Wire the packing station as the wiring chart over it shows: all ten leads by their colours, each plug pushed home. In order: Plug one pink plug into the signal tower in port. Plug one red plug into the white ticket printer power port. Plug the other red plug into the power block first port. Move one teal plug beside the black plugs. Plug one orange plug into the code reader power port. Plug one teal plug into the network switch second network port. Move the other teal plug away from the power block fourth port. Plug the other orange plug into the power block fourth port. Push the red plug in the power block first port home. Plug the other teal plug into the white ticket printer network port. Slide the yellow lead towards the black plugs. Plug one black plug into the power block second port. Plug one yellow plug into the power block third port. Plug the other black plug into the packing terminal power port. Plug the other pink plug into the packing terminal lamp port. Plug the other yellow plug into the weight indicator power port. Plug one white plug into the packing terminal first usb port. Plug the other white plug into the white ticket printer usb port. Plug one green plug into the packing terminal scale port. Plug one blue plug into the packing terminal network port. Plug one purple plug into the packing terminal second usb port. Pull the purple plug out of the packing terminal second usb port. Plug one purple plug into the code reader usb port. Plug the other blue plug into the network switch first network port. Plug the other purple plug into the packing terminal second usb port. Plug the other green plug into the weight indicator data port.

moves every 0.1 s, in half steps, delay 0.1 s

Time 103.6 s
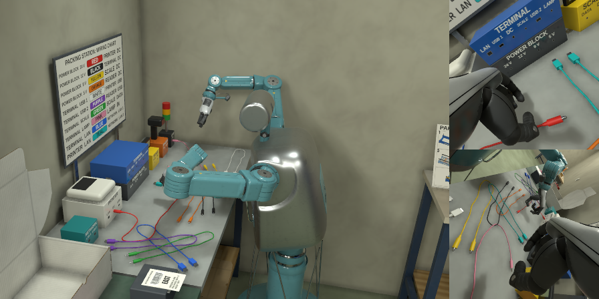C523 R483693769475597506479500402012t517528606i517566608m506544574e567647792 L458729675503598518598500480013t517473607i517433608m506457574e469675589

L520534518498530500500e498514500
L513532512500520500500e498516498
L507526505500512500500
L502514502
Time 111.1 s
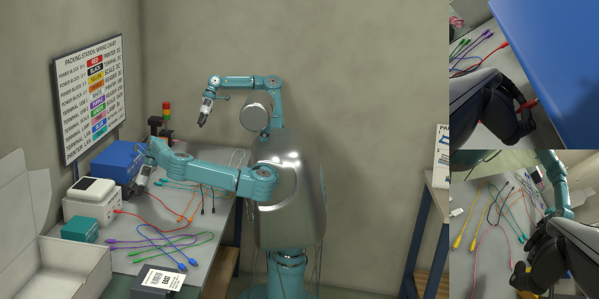C523 R483693769475597506479500402012t517528606i517566608m506544574e567647792 L420737680480594527516476596001t518466606i519444608m506455563e467680628

L494500501500498502500
L492498502501498506500
L494496501502498508500
hold
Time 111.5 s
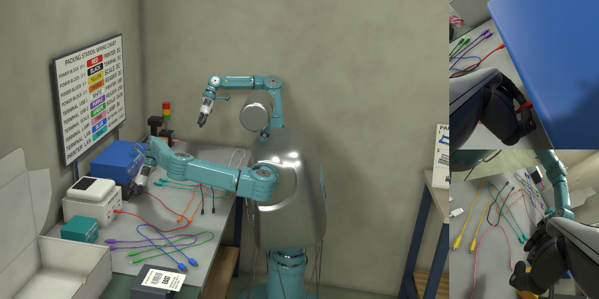C523 R483693769475597506479500402012t517528606i517566608m506544574e567647792 L419737680477593527516476596001t517465606i519444608m506455563e468680629

hold
hold
L494500501500498502500t502489495i502512493m500500501
L490500502502494508500t503482489i504518487
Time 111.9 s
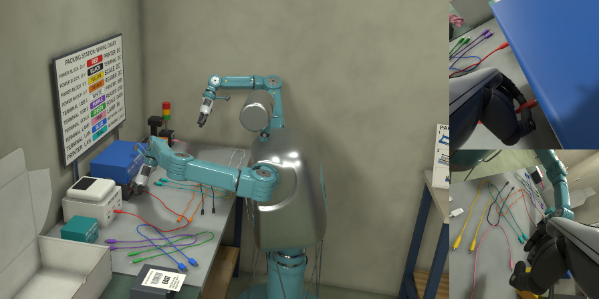C523 R483693769475597506479500402012t517528606i517566608m506544574e567647792 L419737680476593527515476596001t517465606i519444608m506455563e467680628

L489500504502492512500t504480488i504520485
L487496507503490514500t504479488i501521484
L487498505501490514500i504521485m500500499
L484498503501490514500t506480488
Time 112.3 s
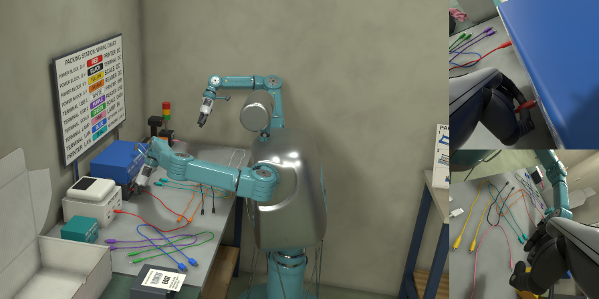C523 R483693769475597506479500402012t517528606i517566608m506544574e567647792 L418737681468591527511475596000t515464605i519444608m506455564e468681629

L480496504502492510500
L478496505501494506500
L485498505500496502500t505480487i505520485
hold
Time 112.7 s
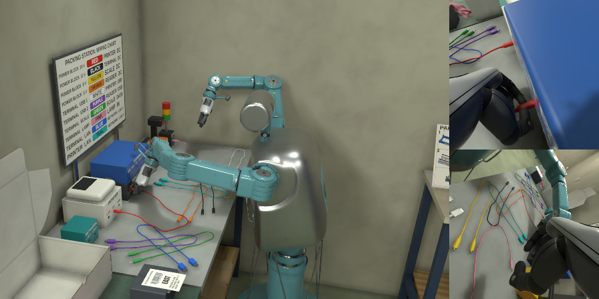C523 R483692769475597506479500402012t517528606i517566608m506544574e567647792 L416737681462589525508476597000t515464605i519444608m506455563e468681630

L484498503
hold
L486498503
L488498502t503490495i502512494
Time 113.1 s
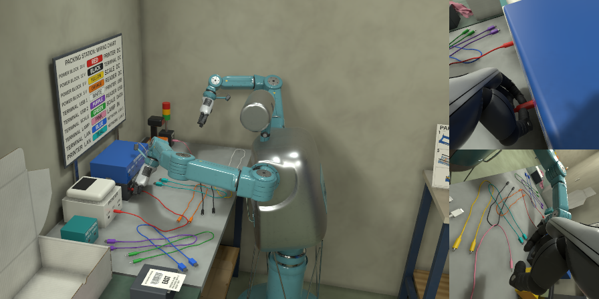C523 R483692769475597506479500402012t517528606i517566608m506544574e567647792 L416737681461589525507475597000t514463605i519444608m506455563e468681631

L492500502t501500500i500501500e501490506
L497500503t500501500i499500500e501492504
L502500502t501502500i498499499
L508496500t500503500i499499499
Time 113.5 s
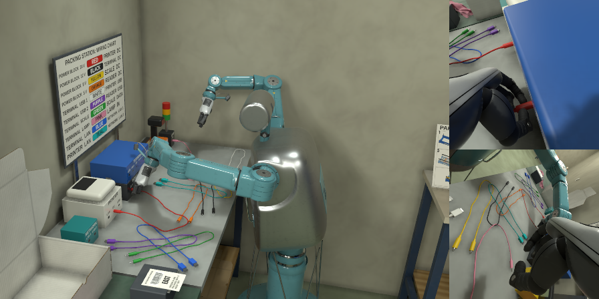C523 R483693769475597506479500402012t517528606i517566608m506544574e567647792 L415737681461588526507475597001t513464605i519441609m506455563e468680631

L508484500t500503500i499498499
L510464500t501507502i498493499m500501504
L512446497t503504501i499493499m500502507
L515444495i499495500m500501508
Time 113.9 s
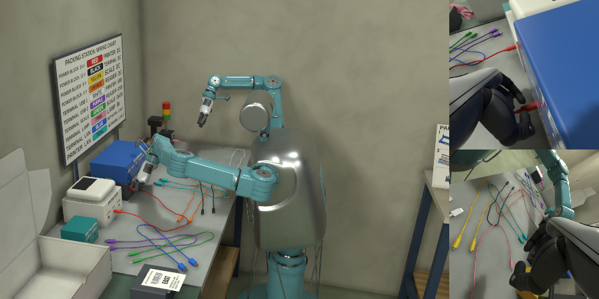C523 R483693769475597506479500402012t517528606i517566608m506544574e567647792 L417732681461588526507475597008t514470606i518437608m506456565e468678630

L519456492498500498500t503500500i500499500m500500506
L529462484496504499500i500501500m500499504
L543454470493512497500m500499503e501460455
L557450451489520498500e503448436
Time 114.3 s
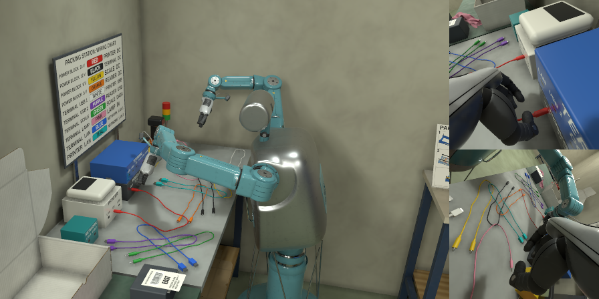C523 R483693769475597506479500402012t517528606i517566608m506544574e567647792 L424720677462589525511478597011t517471606i517434607m506456573e468670623

L567452439485526497500e511436426
Re500500500 L569458432481530498500e525418427
L571460428481530498500e541404434
L572460427481530498500e550408438
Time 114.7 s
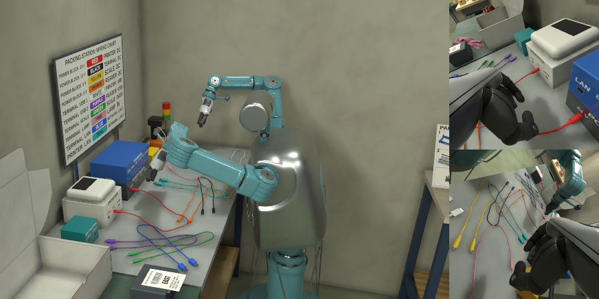C523 R483693769475597506479500402012t517528606i517566608m506544574e567648792 L437712666467592522529487595011t517471606i517434607m506456574e471659612

L569462432481528498500e546432437
L557468443485524497500e535460443
L540478459489516498500
L524488477492510500500
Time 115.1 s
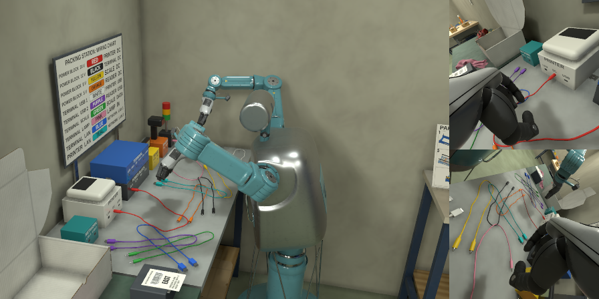C523 R483693769475597506479500402012t517528606i517566608m506544574e567647792 L451704651471594517547498588011t517471606i517434607m506456574e481643596

hold
L502500498
hold
L500500500
Lt500501502i500499503
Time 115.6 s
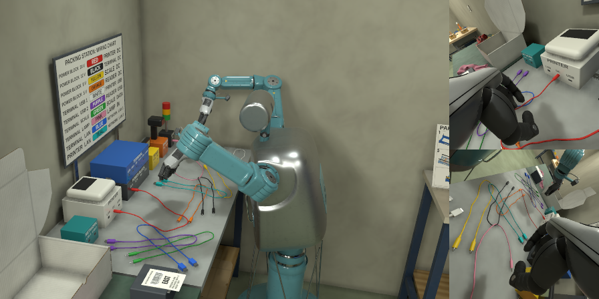C523 R483693769475597506479500402012t517528606i517566608m506544574e567647792 L452704650471594516548500587011t517471606i517434607m506456574e481643595

Lt501507509i498491511
Lt501522517i497476517
Lt500531516i498468513
Lt499530508i500475505
Lt498520500i501485498
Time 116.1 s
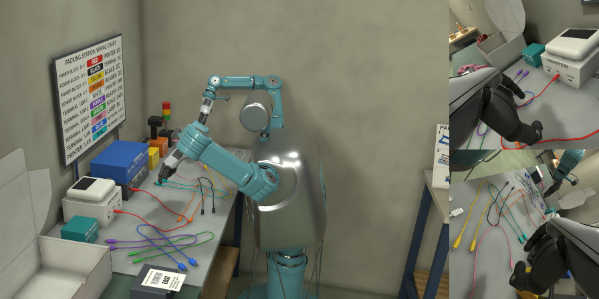C523 R483693769475597506479500402012t517528606i517566608m506544574e567647792 L452704650471594516548500587043t518491623i514410625m506456574e481643596

Lt498511498
Lt498505499
hold
L502502500t499493501i500502500
L505516497499502496500t500487501i500507500
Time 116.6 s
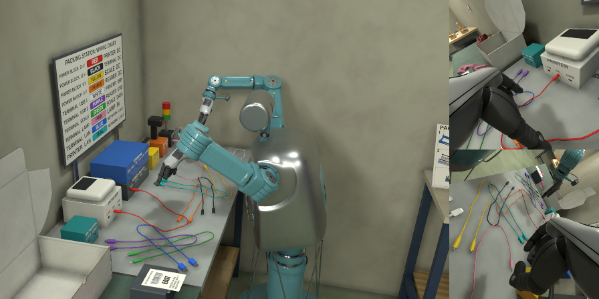C523 R483693769475597506479500402012t517528606i517566608m506544574e567647792 L452704650471594516548500587070t515512623i515399625m506456574e481643596

L511534494496506491500t500485501i500510500
L520560488491510486500t500488500
L527580482488514480500t500488500i500508499
L531592481487514478500t500487500i500511500
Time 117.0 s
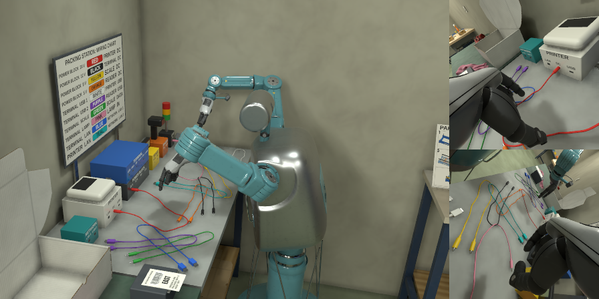C523 R483693769475597506479500402012t517528606i517566608m506544574e567647792 L455711649477596514552500585049t515496624i515410626m506456574e479646595

L531590483488514480500t500488500i500511500e478534511
L524570487491510486500t500490500i500512500
L515544493494506493500t500491500i500512500
L507522496497502497500t500492500i500512500
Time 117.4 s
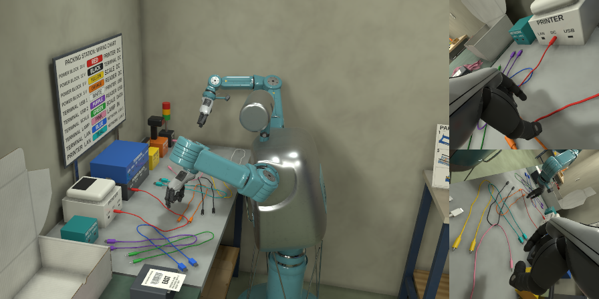C523 R483693769475597506479500402012t517528606i517566608m506544574e567647792 L462730645492600506560500580026t515481625i515424626m506456574e474654597

Lt500491500i500506500
Lt500497500i500506500
L500500500t500496500
L500502500t500498499i500505499
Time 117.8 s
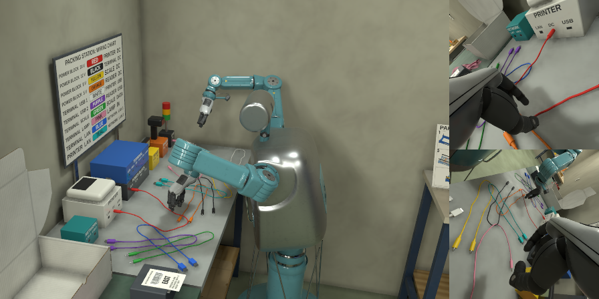C523 R483693769475597506479500402012t517528606i517566608m506544574e567647792 L462731645493600506561500580014t515473625i515433626m507456574e474654598

L500516500t500498500i500501500
L502530498500502500500t500499500
L500532498
L500524500
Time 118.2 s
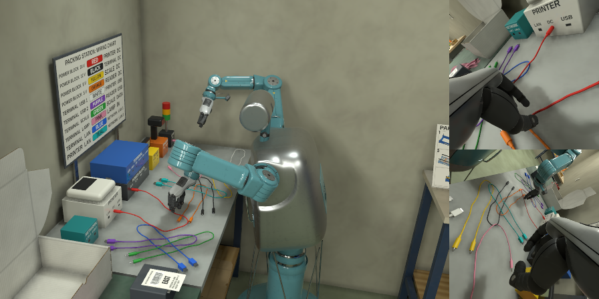C523 R483693769475597506479500402012t517528606i517566608m506544574e567647792 L462735644493600506561500579010t515471624i515436626m507456574e473656598

L500514500
L500508500
hold
hold
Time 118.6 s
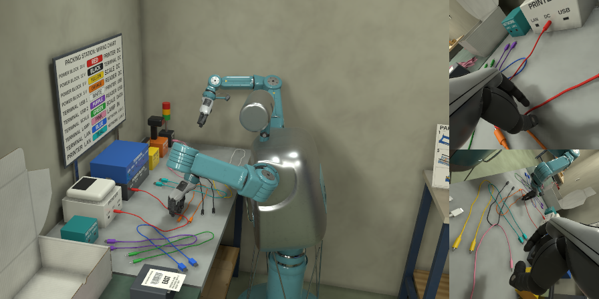C523 R483693769475597506479500402012t517528606i517566608m506544574e567647792 L462738644493600506561500579010t515471624i515436626m507456574e472659599

hold
L500502500t500495500i501506500
hold
L500496500t499495500i500507500
L500486500t499495500i500507500
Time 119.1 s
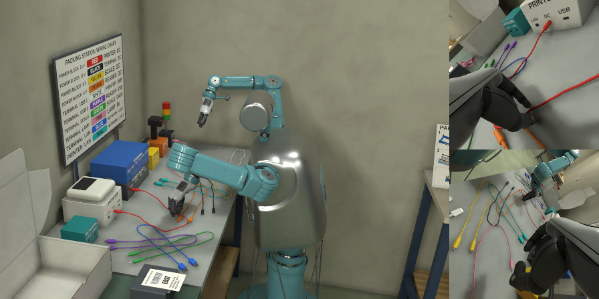C523 R483693769475597506479500402012t517528606i517566608m506544574e567647792 L462739644493600506561500579004t516467625i516440626m507456574e472659599

L500470500t500495500i501507500
L502460500t500495500i501507499
L500472500t500495500
L500490500t500495500
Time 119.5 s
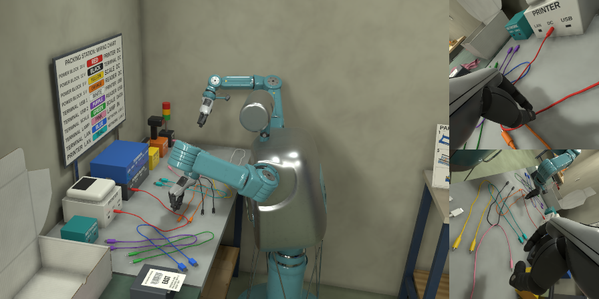C523 R483693769475597506479500402012t517528606i517566608m506544574e567647792 L463732644493600506561500579000t515462625i517448626m507456574e473656597

Lt500497499i500504499
Lt501495498i501505498m500500498
Lm500500497
hold
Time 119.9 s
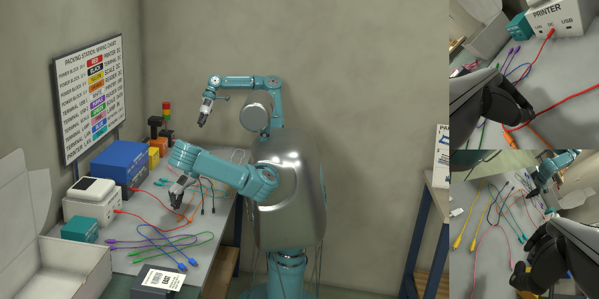C523 R483693769475597506479500402012t517528606i517566608m506544574e567647792 L463732644493600506561500579000t515461625i517450625m507456573e473655597

Lt500499499i499497501m500501500
Lt500506499i498488501m500500502
Lt500509500i498484501m500500503
Lt500509500
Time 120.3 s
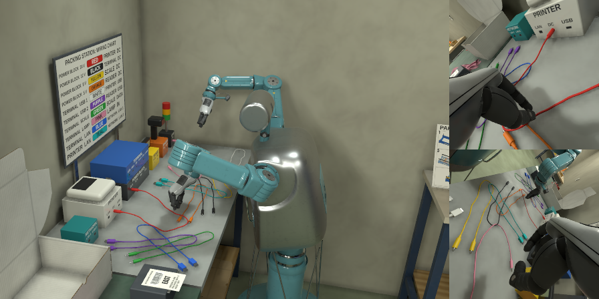C523 R483693769475597506479500402012t517528606i517566608m506544574e567647792 L463732644493600506561500579000t515464624i516445626m507456573e473655597

Lt500505500i499493499
Li500498500
hold
L500504500
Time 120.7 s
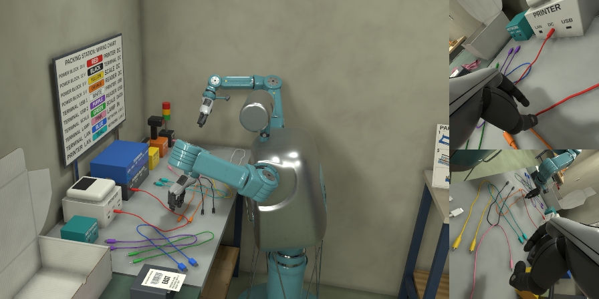C523 R483693769475597506479500402012t517528606i517566608m506544574e567647792 L463732644493600506561500579010t515471624i515436625m507456574e473655597

L500518500498498500500
L500530500
L498530500e492512512
L500524500e496504511
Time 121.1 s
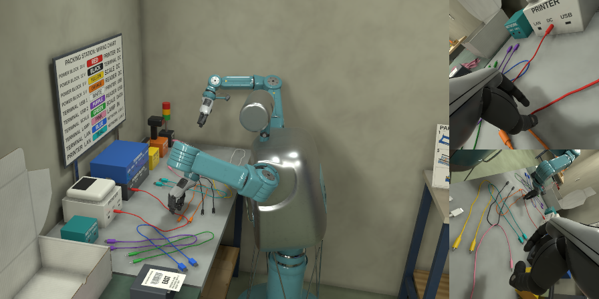C523 R483693769475597506479500402012t517528606i517566608m506544574e567647792 L462737644493600505561500580010t515471624i515436626m507456574e472658599

L500514500e497506505
Le498504500
L500502500
hold
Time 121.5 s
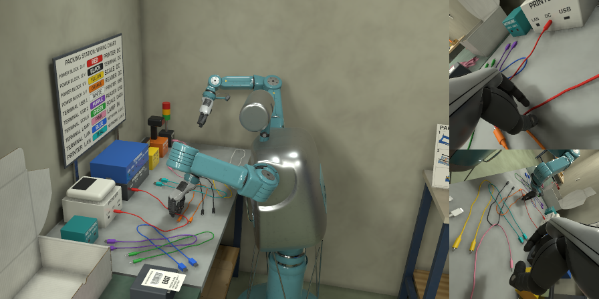C523 R483693769475597506479500402012t517528606i517566608m506544574e567647792 L462739644493600505560500580010t515471624i515436626m507456574e472658600

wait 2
Lt500496500i500505499
Li500506500
Lt500495500
Lt500496500i501505500
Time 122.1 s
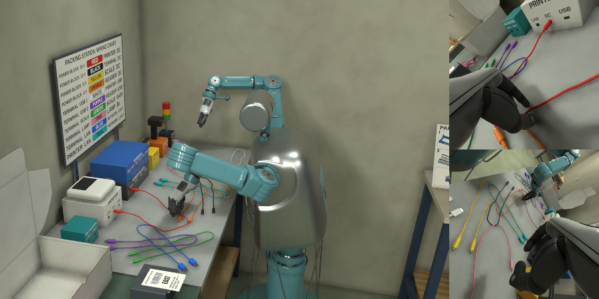C523 R483693769475597506479500402012t517528606i517566608m506544574e567647792 L462739644493600505560501580006t515468624i515439625m507456574e472658600

Lt500497500i501507499
Lt500497500i501506500
Lt500496500i501505500
Lt500496500i501505499
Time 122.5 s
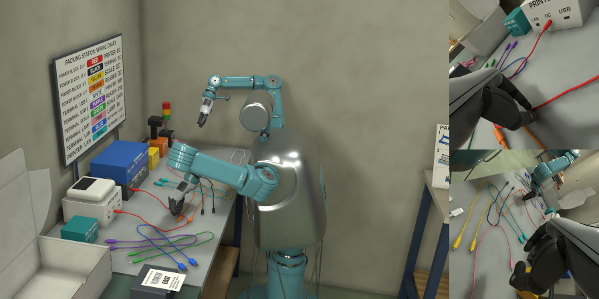C523 R483693769475597506479500402012t517528606i517566608m506544574e567647792 L462739644493600505560501580000t515464624i516446626m507456574e472658600

L500500500t500496500i501506498
L500492500t500495500
L500482500t500494500
L500468500t500495498m500500499
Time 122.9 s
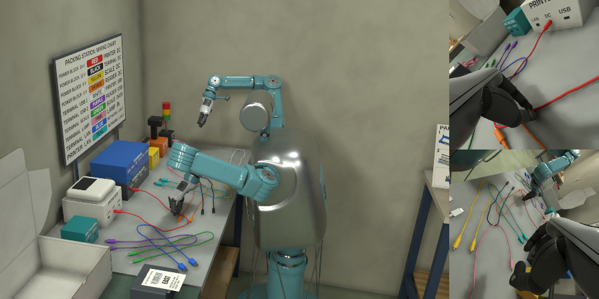C523 R483693769475597506479500402012t517528606i517566608m506544574e567647792 L463738644493600505561500580000t515463625i517447626m507456574e472658600

L500462500t500490496i501509497m500500497
L500474500t501487495i502513496
Lm500500497
Lm500500497
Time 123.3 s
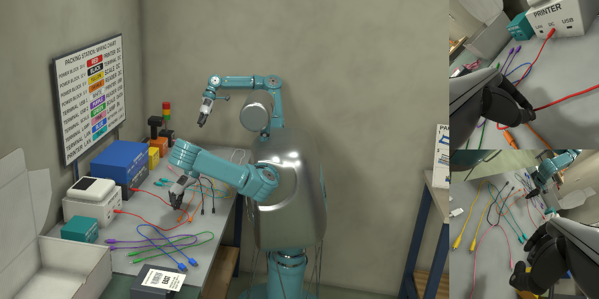C523 R483693769475597506479500402012t517528606i517566608m506544574e567647792 L463732644493600505561500580000t515462625i517448626m507456572e474655598

Lm500500497
L498500498500502500500t501487496i502512496m500500497
L494496493500506500500m500500497
L488492484500512500500m500500497
